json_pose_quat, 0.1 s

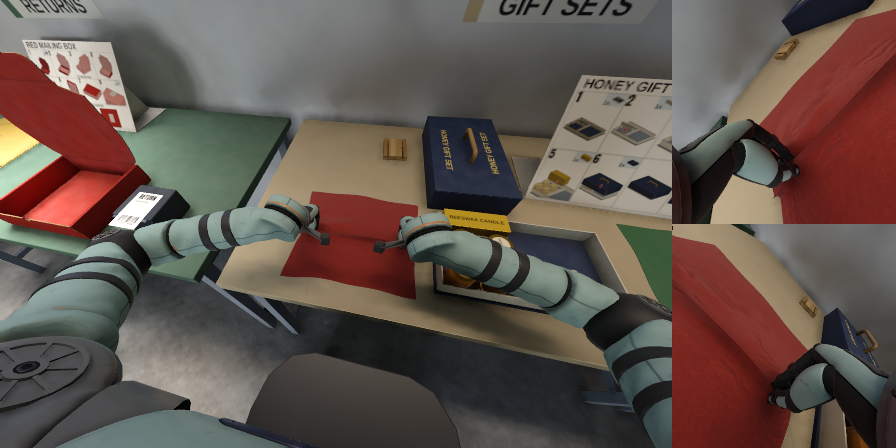R 479 -60 13, 0 0 -100, 100 3 0, 0, tips 12 29 105, 18 41 105, 3 39 105. L 473 172 12, 0 0 -100, -100 -3 0, 0, tips 14 -33 104, 17 -45 104, 3 -38 105. Base. Camera 161 19 512, 56 16 -81, 22 -97 -4
{"right": {"position": [0.479, -0.060, 0.013], "rotation": [0.000, -0.697, -0.717, -0.001], "gripper": 0.000, "thumb": [0.012, 0.029, 0.105], "index": [0.018, 0.041, 0.105], "middle": [0.003, 0.039, 0.105]}, "left": {"position": [0.473, 0.172, 0.012], "rotation": [0.001, -0.717, 0.698, -0.001], "gripper": 0.000, "thumb": [0.014, -0.033, 0.104], "index": [0.017, -0.045, 0.104], "middle": [0.003, -0.038, 0.105]}, "base": [0.000, 0.000, 0.000]}

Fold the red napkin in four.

{"right": {"position": [0.479, -0.060, 0.014], "thumb": [0.015, 0.052, 0.096], "index": [0.016, 0.027, 0.099], "middle": [0.004, 0.034, 0.102]}, "left": {"position": [0.473, 0.172, 0.015], "rotation": [0.001, -0.717, 0.697, 0.000], "thumb": [0.015, -0.052, 0.096], "index": [0.017, -0.036, 0.100], "middle": [0.004, -0.032, 0.102]}}
